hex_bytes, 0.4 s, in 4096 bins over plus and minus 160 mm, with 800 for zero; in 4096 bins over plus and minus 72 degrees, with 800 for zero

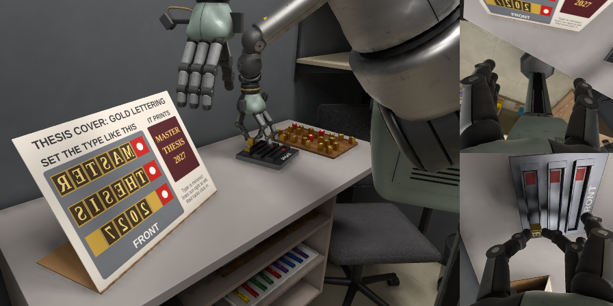R 76 392 1073, 6 100 -3, 84 -7 -54, 13, tips 0 -16 144, 23 78 144, 0 15 146, -23 79 145. L -28 137 619, 0 100 0, 38 0 92, 126, tips 0 76 145, 23 -74 147, 0 -74 147, -23 -74 147. Base. Camera 1316, 0 39 92, 100 -1 0

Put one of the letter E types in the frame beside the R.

7F27FD879800800800FF1800800800800800800800800800800800800800800800800800800000800800800800800800800800800800800800800800800
